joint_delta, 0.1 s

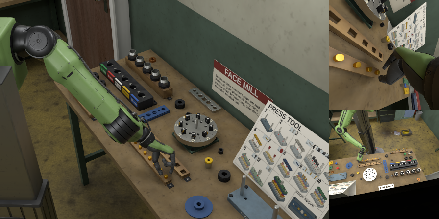R joints -40 44 94 -79 88, 94 -536 853, -49 -11 -87, 23 -97 0, 12, tips 15 28 124, 15 66 126, 7 43 74, -10 40 66. Torso joints 881. Base. Camera -1044 -579 2063, 78 3 -62, 4 -100 -1

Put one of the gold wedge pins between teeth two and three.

R515490481500498499t500500500i500500500m500500500r500500500 B500500500
